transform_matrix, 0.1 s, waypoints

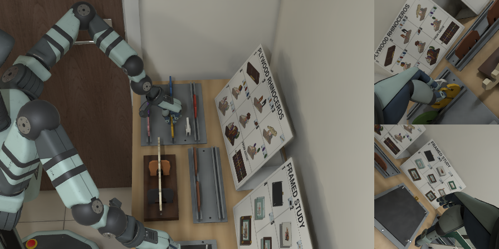R 455 -307 258, 0 0 -100, 100 0 0, 81, tips 13 -10 103, 18 89 104, 3 90 105, -11 90 102. L 523 280 78, 1 0 -100, -100 1 -1, 0, tips 13 -29 105, 14 -44 106, 6 -37 59, -8 -34 52. Base. Camera 473 -968 1522, 5 65 -76, 100 -7 1
right matrix: 0.000 1.000 -0.003 0.455 1.000 0.000 0.000 -0.307 0.000 -0.003 -1.000 0.258; gripper: 0.081; thumb: 0.013 -0.010 0.103; index: 0.018 0.089 0.104; middle: 0.003 0.090 0.105; ring: -0.011 0.090 0.102
left matrix: -0.006 -1.000 0.009 0.523 -1.000 0.006 -0.003 0.280 0.003 -0.009 -1.000 0.078; gripper: 0.000; thumb: 0.013 -0.029 0.105; index: 0.014 -0.044 0.106; middle: 0.006 -0.037 0.059; ring: -0.008 -0.034 0.052
base: 0.000 0.000 0.000

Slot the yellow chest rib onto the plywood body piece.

right matrix: 0.000 1.000 -0.001 0.454 1.000 0.000 0.001 -0.308 0.001 -0.001 -1.000 0.258
left matrix: 0.003 -1.000 0.012 0.524 -1.000 -0.004 -0.006 0.280 0.006 -0.012 -1.000 0.091; gripper: 0.001; thumb: 0.013 -0.037 0.103; index: 0.015 -0.041 0.105; ring: -0.008 -0.034 0.053
